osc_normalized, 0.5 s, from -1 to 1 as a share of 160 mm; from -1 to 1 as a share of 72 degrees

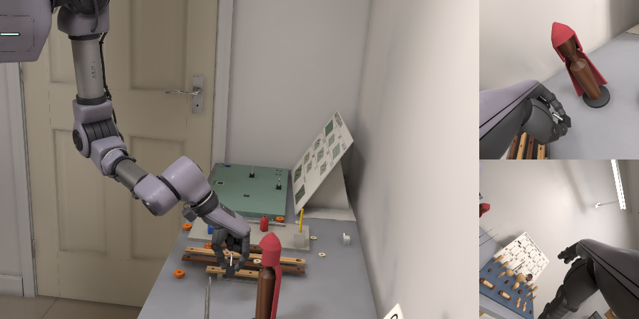R 350 -150 346, 70 8 -71, 60 48 64, 96, tips 15 -12 123, 26 105 124, 5 106 125, -16 106 122, -40 102 103. L 384 396 108, 1 1 -100, -55 -84 -1, 3, tips 14 -34 124, 22 -60 125, 5 -45 63, -12 -42 56, -28 -40 52. Base. Camera 1179 -268 690, -73 61 -31, 63 78 6

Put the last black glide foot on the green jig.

[0.000, 0.000, 0.000, 0.000, 0.000, 0.000, -1.00, 0.000, 0.000, 0.000, 0.000, 0.000, 0.000, 0.000, 0.000, 0.000, 0.000, 0.000, 0.000, 0.000, 0.000, 0.000, 0.033, 0.153, 0.021, 0.002, -0.004, -0.070, 1.00, 0.000, 0.000, 0.000, 0.000, 0.000, 0.000, 0.000, 0.000, 0.000, 0.000, 0.000, 0.000, 0.000, 0.000, 0.000, 0.000, 0.000, 0.000]
